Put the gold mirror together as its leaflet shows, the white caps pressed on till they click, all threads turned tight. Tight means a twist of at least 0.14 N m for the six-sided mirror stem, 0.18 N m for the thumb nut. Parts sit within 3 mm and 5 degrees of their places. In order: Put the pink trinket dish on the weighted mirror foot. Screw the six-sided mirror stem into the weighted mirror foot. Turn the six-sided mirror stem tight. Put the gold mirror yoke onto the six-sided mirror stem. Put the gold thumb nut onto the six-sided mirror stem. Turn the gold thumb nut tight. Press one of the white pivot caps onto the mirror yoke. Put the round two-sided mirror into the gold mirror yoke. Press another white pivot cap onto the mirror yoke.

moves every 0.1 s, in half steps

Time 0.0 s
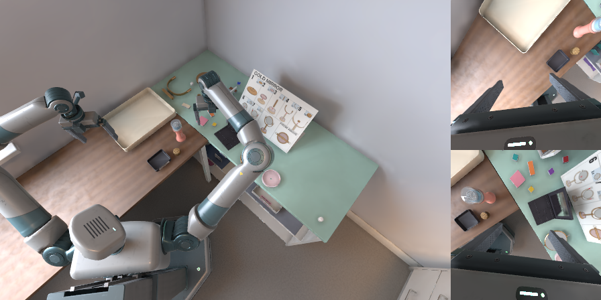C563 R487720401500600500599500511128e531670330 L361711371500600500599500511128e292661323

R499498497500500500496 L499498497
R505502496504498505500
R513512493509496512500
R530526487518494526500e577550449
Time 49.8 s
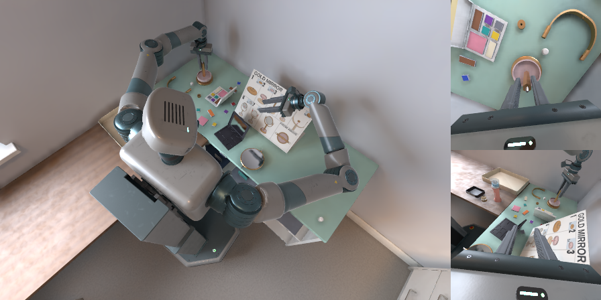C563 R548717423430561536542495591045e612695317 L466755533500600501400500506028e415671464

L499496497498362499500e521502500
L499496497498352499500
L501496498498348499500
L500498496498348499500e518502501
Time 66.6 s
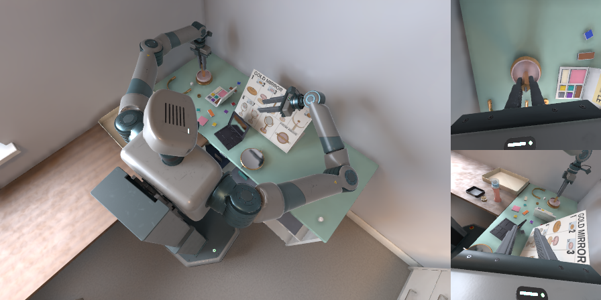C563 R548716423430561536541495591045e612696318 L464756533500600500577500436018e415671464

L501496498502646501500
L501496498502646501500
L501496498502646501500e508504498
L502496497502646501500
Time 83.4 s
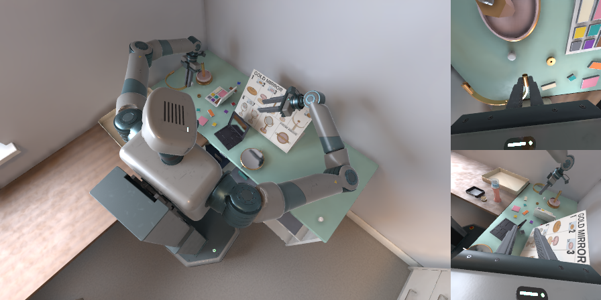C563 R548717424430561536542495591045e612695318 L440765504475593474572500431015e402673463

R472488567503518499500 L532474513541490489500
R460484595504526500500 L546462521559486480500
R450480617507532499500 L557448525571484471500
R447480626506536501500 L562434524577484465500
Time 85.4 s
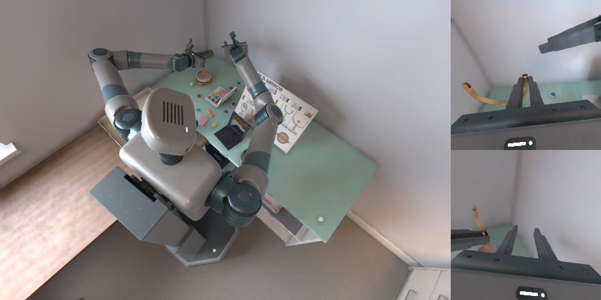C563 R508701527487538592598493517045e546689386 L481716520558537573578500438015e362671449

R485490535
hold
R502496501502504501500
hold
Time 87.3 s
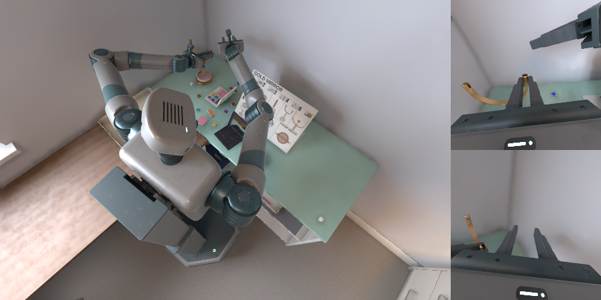C563 R506700532491535593599494511045e539688388 L481718521557537573579500439015e363672449

L499510497
L499510497
L502512497
L502512497
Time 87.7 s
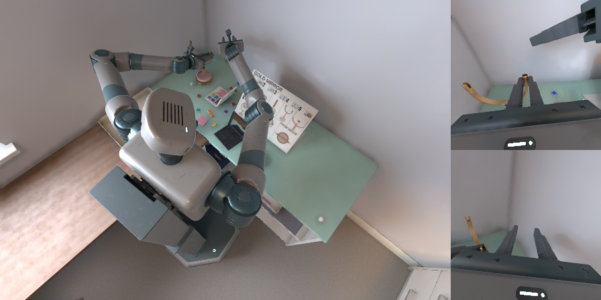C563 R506700532491535593599494511045e539688388 L481720521557537573579500439015e363673449

L502512497
L500512496e507502504
L500508496
hold
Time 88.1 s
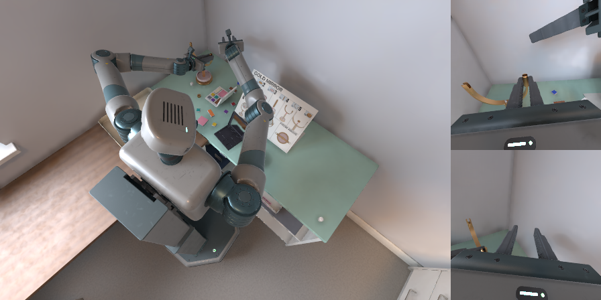C563 R506700532491535593599494511045e539688388 L481722521557537573579500439015e363674450

hold
hold
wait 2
L499498497500500500525
L499496497
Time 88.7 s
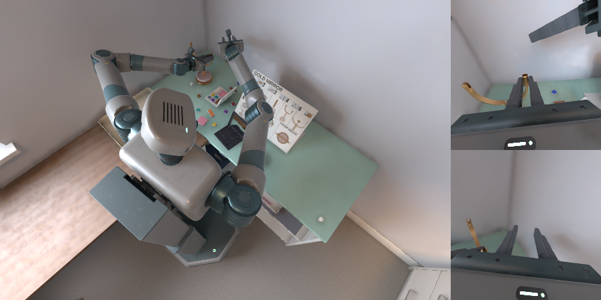C563 R506700532491535593599494511045e539688388 L481722521557537573579500439031e364673450

L492492489
L484486475497500501500
L469488457489496499500
L458496444479492497500
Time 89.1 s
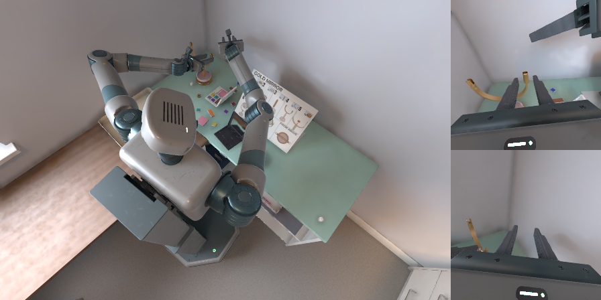C563 R506700532491535593599494511045e539688388 L478721517556539573580498439040e361673448

L454528442455482495500
L459560447430472493506
L465586453414460493500e515480513
L466598454409450495500e533482523
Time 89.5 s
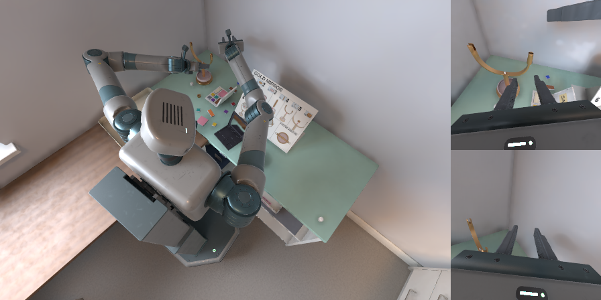C563 R506700532491535593599494511045e539688388 L470731509547563562588475459046e358670446

L466600454409444499500e547484531
L466602451410438505500
L464600450413430511500
L462600449415426516500
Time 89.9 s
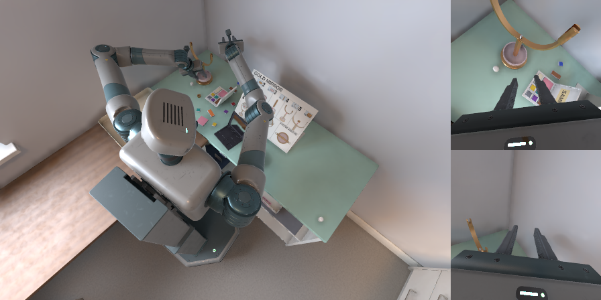C563 R506700532491535593599494511045e539688388 L464749502526589537595469508046e366668451

L462596449421422522500
L464590450430424527500
L472570457446438527500
L481548469463456521500
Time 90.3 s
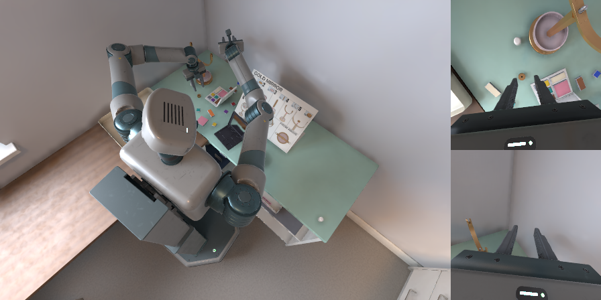C563 R506700532491535593599494511045e539688388 L459763495504600506585493553046e380671457

L488526480479474513500
hold
hold
hold
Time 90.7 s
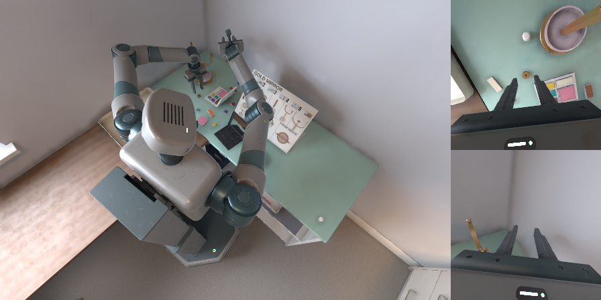C563 R506700532491535593599494511045e539688388 L458765493500600500580501560046e384673459

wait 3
L499498497
hold
hold
L501512498e512504502
L501530498e512508502
L501552498
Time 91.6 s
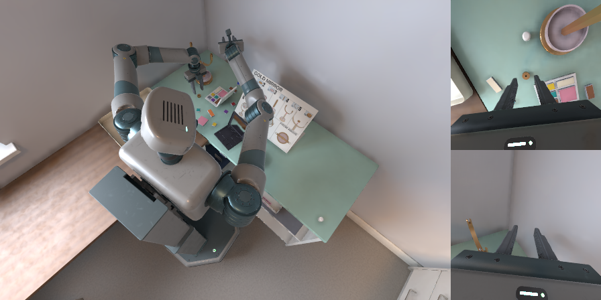C563 R506700532491535593599494511045e538687388 L458767494500600499580501560046e385673459

L501564498
L501556498
L501538498
L499520497503500499500
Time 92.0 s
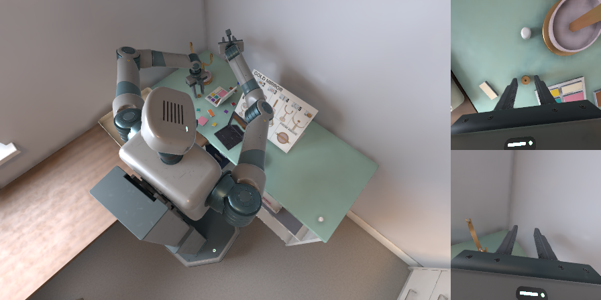C563 R506700532491535593599494511045e538688388 L458777494500600499580501560046e387677459

hold
hold
hold
hold
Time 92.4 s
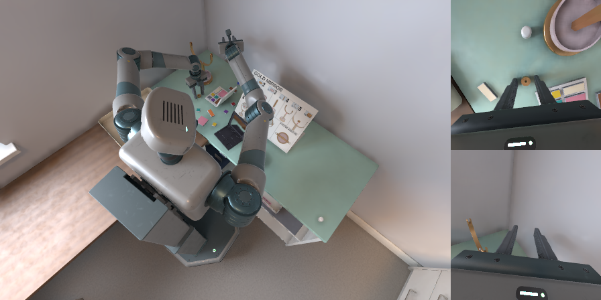C563 R506700532491535593599494511045e538688388 L458778494500600500580500560046e387678459

L499496497500500500464
hold
hold
hold
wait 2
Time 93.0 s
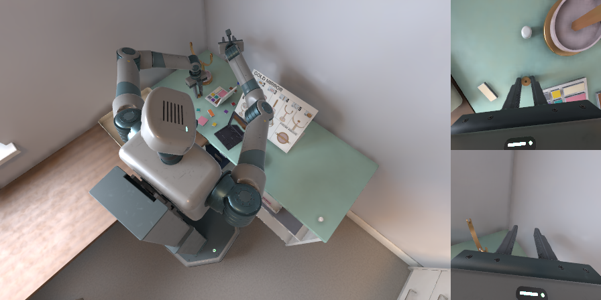C563 R506700532491535593599494511045e538688388 L458778494500600500580500560025e387678459

L501484498
L501462498
L501440498
L500426496
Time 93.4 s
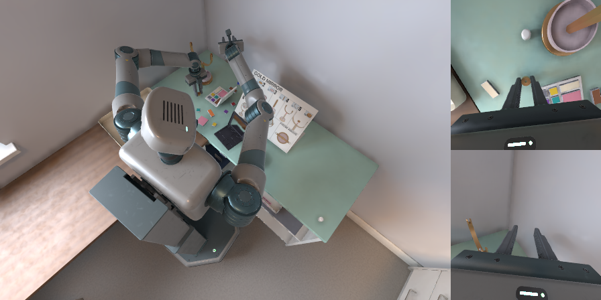C563 R506700532491535593599494511045e538688388 L458772494500600501580500560025e385676459

L500436496
L500458496
hold
L501492498
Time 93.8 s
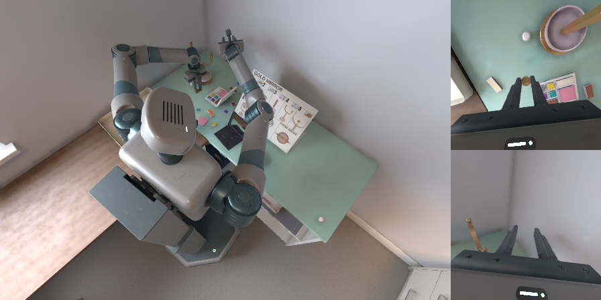C563 R506700532491535593599494511045e538688388 L458766493500600500580500560025e384673459

hold
hold
L497484505497490501500
L496468516493478501500e511486504
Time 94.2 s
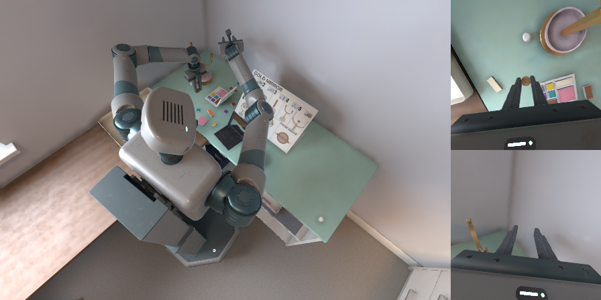C563 R506700532491535593599494511045e538688388 L458765494500600499578501562025e384673459

L494440536488456500500e521476507
L493416553486434501500
L499402571486414504500
L510396584492400507500
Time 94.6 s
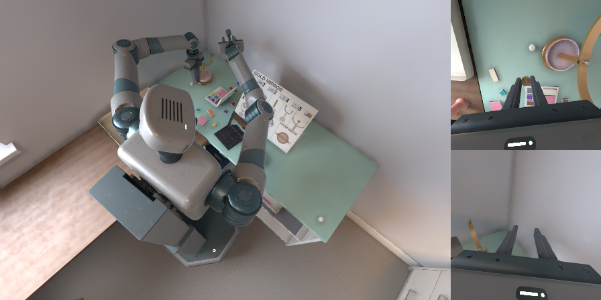C563 R506700532491535593599494511045e538687388 L457752504501600491550507587025e387668460

L521396597498394508500
L528400605504394509500
L531412609509400508500
L532426607515410506500e605464513
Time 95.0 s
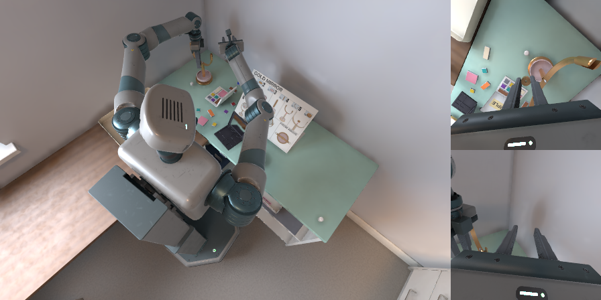C563 R506700532491535593599494511045e538687388 L462737522501600492492508599025e401663463

L525456590515428506500e596478508
L519482568513448505500
L510504540510470503500
L504516518
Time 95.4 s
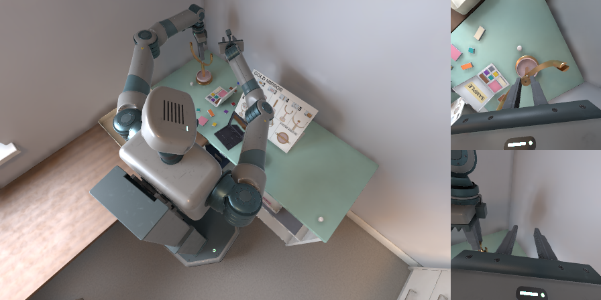C563 R506700532491535593599494511045e538687388 L465734532500600499464501593025e413660464

R498496495 L500514504
hold
hold
hold
hold
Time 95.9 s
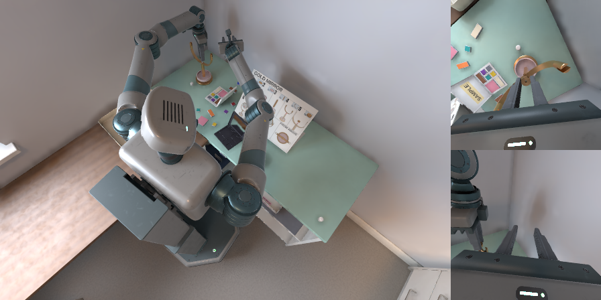C563 R506700532491535593599494511045e539687388 L465736533500600500463500593025e414661464

hold
hold
L501496494
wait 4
L499500497
L499504497502498501500
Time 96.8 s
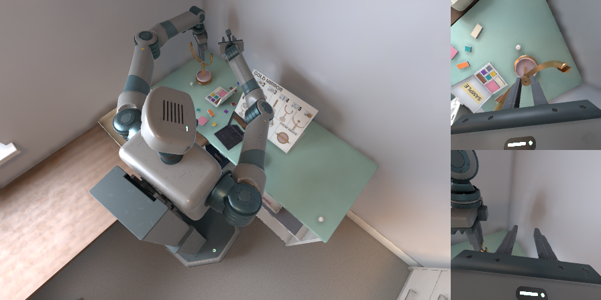C563 R506700532491535593599494511045e539687388 L465736533500600500463500593025e414661464

L499508497
L499508497
L499510497
L500510496
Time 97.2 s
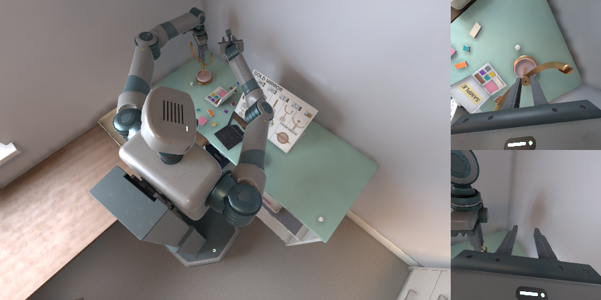C563 R506700532491535593599494511045e539687388 L465738533500600500462500593025e414662464

L500510496
L500508496
L500508496
L500508496
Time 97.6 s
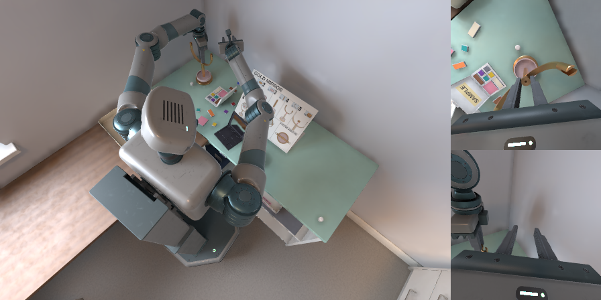C563 R506700532491535593599494511045e539687388 L465740533500600500462500593025e414663464

L500508496
L500510496
hold
L500500496501500498500
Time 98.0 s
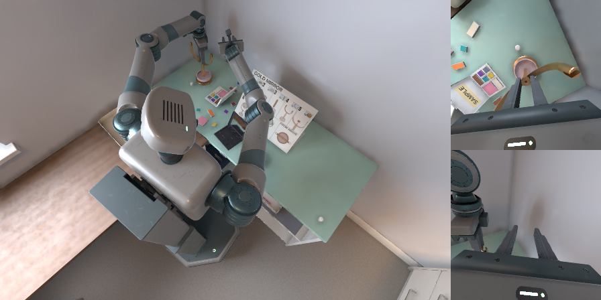C563 R506700532491535593599494511045e538687388 L464742533500600500462500593025e414664464

hold
hold
hold
R507500479496500500500 L502498497500548500500
